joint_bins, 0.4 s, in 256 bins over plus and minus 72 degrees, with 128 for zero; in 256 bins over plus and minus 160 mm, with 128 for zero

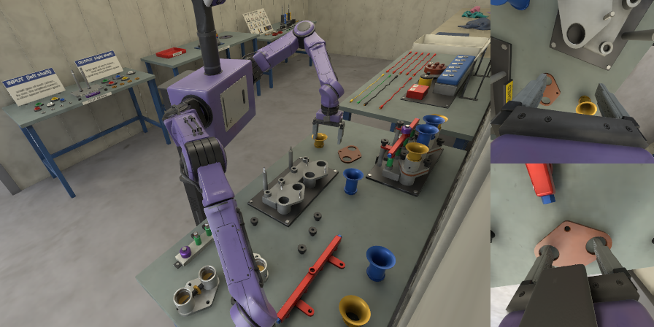R joints 107 39 -14 56 19 -56 -104, 481 -621 14, 0 0 -100, 96 -27 0, 80. L joints 125 46 44 118 83 74 -57, 439 199 139, 0 0 -100, -100 9 0, 94. Torso joints 814. Base. Camera 634 -841 781, -41 70 -59, 89 44 -10

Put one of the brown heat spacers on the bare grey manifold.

127 128 128 127 128 127 128 109 128 128 128 128 128 128 128 255 128 128 128 128
